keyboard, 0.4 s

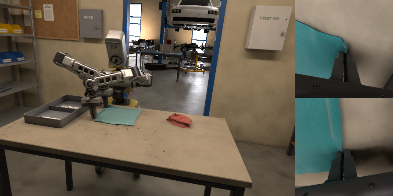R -258 483 1338, 14 99 -4, -98 14 16, 4. L -292 484 1139, 13 99 -2, -98 13 15, 4. Base. Camera 1318, 2 29 96, 100 -6 0

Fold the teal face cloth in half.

R> d21 r41 s4 l2 x4 L> d23 r41 s3 j2 x4
